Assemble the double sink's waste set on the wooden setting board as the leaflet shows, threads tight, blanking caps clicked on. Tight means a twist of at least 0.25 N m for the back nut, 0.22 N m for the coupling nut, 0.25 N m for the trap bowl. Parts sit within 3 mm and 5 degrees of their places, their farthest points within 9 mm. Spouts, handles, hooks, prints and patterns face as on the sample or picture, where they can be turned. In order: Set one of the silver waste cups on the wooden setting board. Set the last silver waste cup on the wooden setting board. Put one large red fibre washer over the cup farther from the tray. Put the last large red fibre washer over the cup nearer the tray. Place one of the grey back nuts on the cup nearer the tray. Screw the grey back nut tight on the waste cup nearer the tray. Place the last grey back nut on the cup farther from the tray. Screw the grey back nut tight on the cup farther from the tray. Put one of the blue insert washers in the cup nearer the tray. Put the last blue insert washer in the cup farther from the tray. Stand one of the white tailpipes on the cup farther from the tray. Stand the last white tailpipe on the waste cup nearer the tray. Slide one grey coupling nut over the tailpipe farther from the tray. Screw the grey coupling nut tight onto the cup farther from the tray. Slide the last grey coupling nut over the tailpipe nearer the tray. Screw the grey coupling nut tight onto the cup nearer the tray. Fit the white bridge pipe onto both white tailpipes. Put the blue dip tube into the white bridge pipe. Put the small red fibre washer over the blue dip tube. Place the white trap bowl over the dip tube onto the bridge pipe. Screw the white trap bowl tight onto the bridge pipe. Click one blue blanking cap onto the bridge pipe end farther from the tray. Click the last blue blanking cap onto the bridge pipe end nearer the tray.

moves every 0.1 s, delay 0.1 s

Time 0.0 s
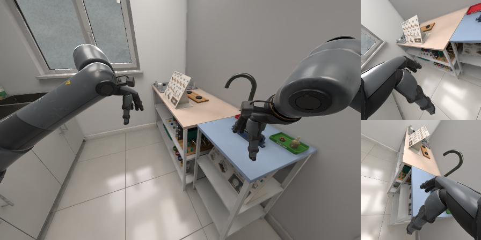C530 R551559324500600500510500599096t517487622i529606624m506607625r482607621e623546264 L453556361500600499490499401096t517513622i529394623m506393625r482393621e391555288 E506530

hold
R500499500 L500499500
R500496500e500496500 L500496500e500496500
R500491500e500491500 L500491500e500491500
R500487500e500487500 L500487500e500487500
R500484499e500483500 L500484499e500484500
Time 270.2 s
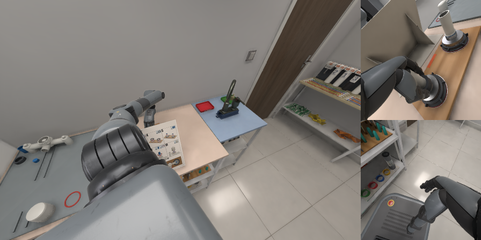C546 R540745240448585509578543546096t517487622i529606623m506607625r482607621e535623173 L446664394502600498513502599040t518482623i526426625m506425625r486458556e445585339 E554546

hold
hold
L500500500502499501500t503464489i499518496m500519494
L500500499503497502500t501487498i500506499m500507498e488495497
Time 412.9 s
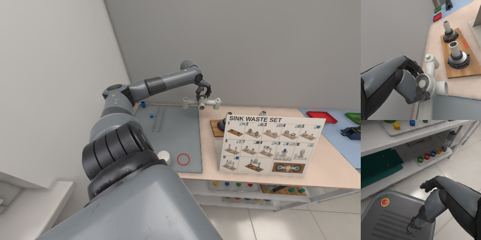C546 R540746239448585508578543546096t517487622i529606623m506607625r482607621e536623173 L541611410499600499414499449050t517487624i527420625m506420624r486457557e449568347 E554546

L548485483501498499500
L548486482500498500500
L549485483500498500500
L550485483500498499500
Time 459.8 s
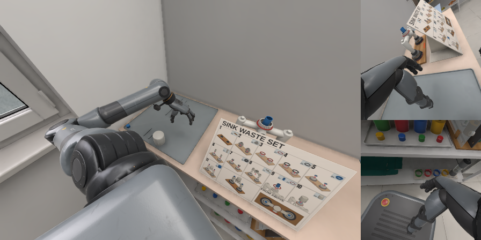C546 R540746239448585508578543546096t517487622i529606623m506607625r482607621e536623173 L497620364500600500400500500084t516503624i528403625m506403625r487460567e410579306 E554546

L449517494499489500500
L450518494500488501500e491508452
L456517495501489501500e501521455
L463517496500491501500e508526462
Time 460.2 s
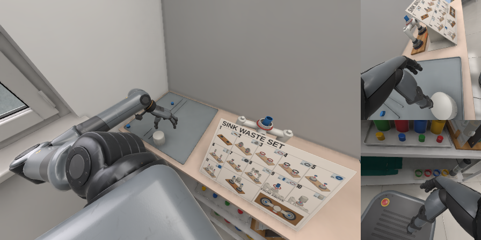C546 R540746239448585508578543546096t517487622i529606623m506607625r482607621e536623173 L476628362500600500401501483084t516503624i528403625m506403625r487460567e406584285 E554546

L476519497499494501500e509519476
L489519499500497500500
L497514500500499500500
L500508500
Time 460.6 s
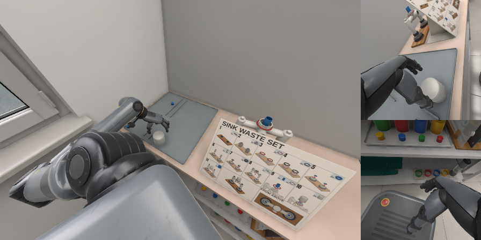C546 R540746239448585508578543546096t517487622i529606623m506607625r482607621e536623173 L469635361500600500403500477084t516503624i528403625m506403625r487460567e409589278 E554546

hold
L500501500
hold
hold
hold
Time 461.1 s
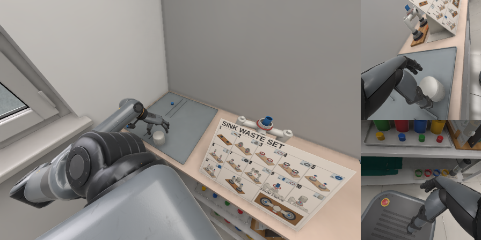C546 R540746239448585508578543546096t517487622i529606623m506607625r482607621e536623173 L469636361500600500403500477084t516503624i528403625m506403625r487460567e409589278 E554546

L500510499
L499520498
L499521498
L500516500
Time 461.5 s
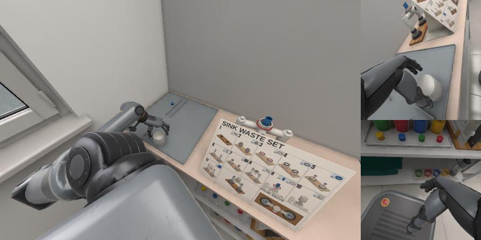C546 R540746239448585508578543546096t517487622i529606623m506607625r482607621e536623173 L469643360500600500403500477084t516503624i528403625m506403625r487460567e410591277 E554546

L500510500
L500505500
L500502500
hold
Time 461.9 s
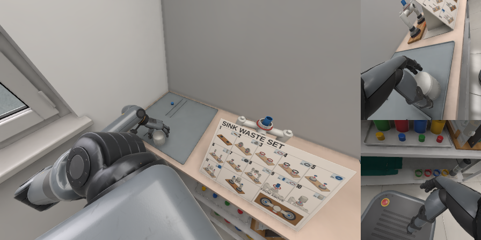C546 R540746239448585508578543546096t517487622i529606623m506607625r482607621e536623173 L469646360500600500403500477084t516503624i528403625m506403625r487460567e410592277 E554546

hold
Lt500497500i500502500m500502500
Lt500492500i499508500m500508500
Lt500488500i499511500m500512500
Lt500489500i499511500m500512500
Lt500489500i499511500m500512500
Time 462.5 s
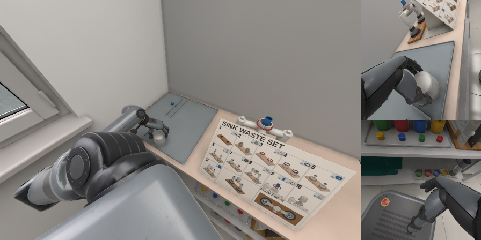C546 R540746239448585508578543546096t517487622i529606623m506607625r482607621e536623173 L469646360500600500403500477064t517494624i527413625m506413625r487460567e410592277 E554546

Lt501493500i500503500m500503499
Lt502474498i499510500m500510498r500500498
Lt504456490i499519498m500518495r500500497
L501498500t504451487i498523497m500522494
L504487500t504452486i498526496m500525494r500500497
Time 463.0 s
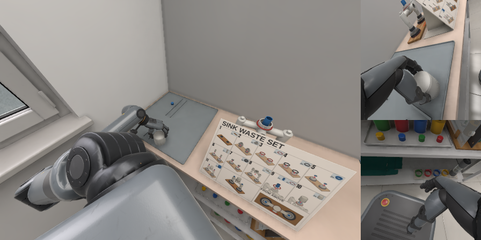C546 R540746239448585508578543546096t517487622i529606623m506607625r482607621e536623173 L469645360500600500403500477060t516491624i527414625m506414624r487460564e410592277 E554546

L510475501t505452486r500500497
L525471503500499500500
L541473505r500500497
L549475506500499500500
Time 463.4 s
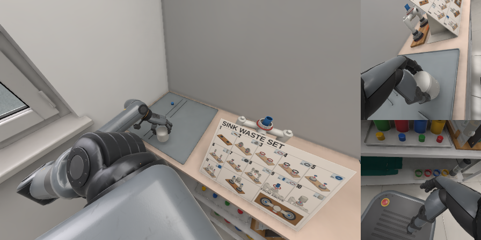C546 R540746239448585508578543546096t517487622i529606623m506607625r482607621e536623173 L479634362500600500403500476060t515490624i527415625m506414625r487460561e411591283 E554546

L551476506500499500500
L550476506500499500500t506454487r500499497
L549476506
L550476506500499499500
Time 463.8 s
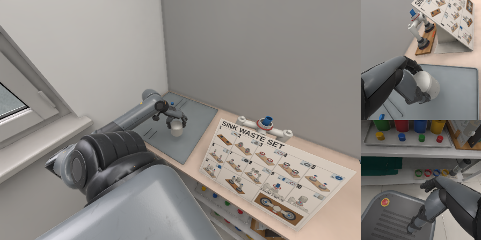C546 R540746239448585508578543546096t517487622i529606623m506607625r482607621e536623173 L501624365499600500403499475060t516490624i527415625m506414625r487459558e415593300 E554546

L550476506500498499500
L550476505t506455487i498525496r500498499
L550476504
L550476502501499499500
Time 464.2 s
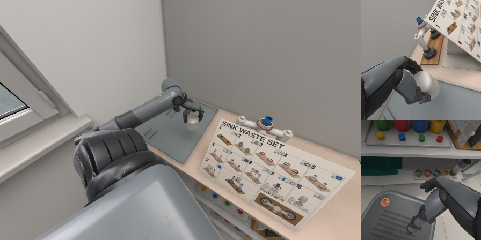C546 R540746239448585508578543546096t517487622i529606623m506607625r482607621e536623173 L523614367500600499404499473060t516491624i527415625m506414625r486457556e426591319 E554546

L550476501
L550476499500499499500
L550476497t505455488i498524497m500523495
L550476494500499499500
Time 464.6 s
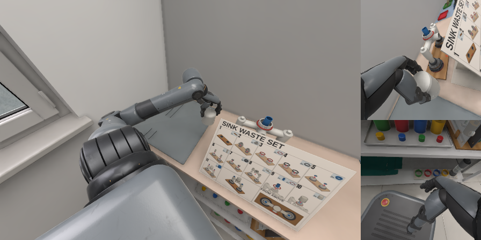C546 R540746239448585508578543546096t517487622i529606623m506607625r482607621e536623173 L545604367500600499404499472060t516491624i527415625m506414625r486457556e442587336 E554546

L549476493500498499500
L549476491e548493522
L549476489e550495517
L549476489500499499500
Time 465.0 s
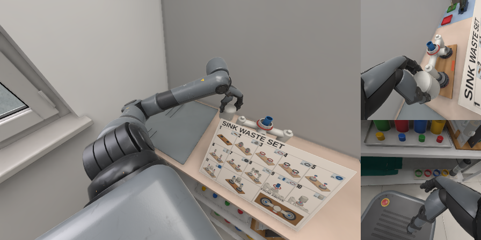C546 R540746239448585508578543546096t517487622i529606623m506607625r482607621e536623173 L566593364499600499405499470060t516491624i527415625m506414625r486457556e462582346 E554546

L549476488
L549476488501499499500
L549475488500499499500
L549476488500499499500
